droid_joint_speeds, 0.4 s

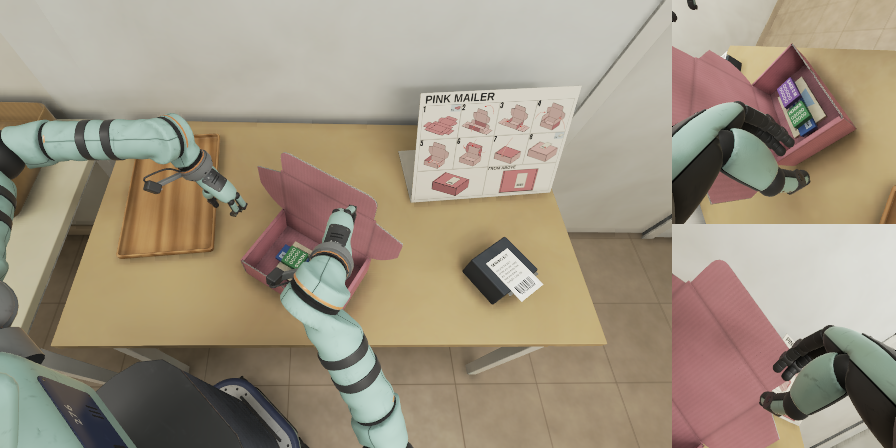R joints 57 23 -33 114 49 -100 65, 534 -1 306, 43 12 -89, 80 41 44, 24, tips 13 21 104, 18 58 105, 4 58 105. L joints 53 78 -45 112 115 -76 -3, 449 261 199, -1 18 -98, -40 90 17, 28, tips 13 -19 105, 18 -59 105, 3 -60 106. Torso joints 282. Base. Camera 273 -190 897, 39 31 -87, 67 -74 4

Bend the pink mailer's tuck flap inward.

[0.88, -0.46, 0.00, -1.41, 0.20, -0.21, 0.40, 0.70, 0.000, 0.000, 0.000, 0.000, 0.000, 0.000, 0.000, 0.000, 0.000, -0.62, -0.01, 0.60, -0.13, 0.24, 0.41, -1.84, 0.65, 0.000, 0.000, 0.000, 0.000, 0.000, 0.000, 0.000, 0.000, 0.000, 0.000, 0.000, 0.000, 0.000]
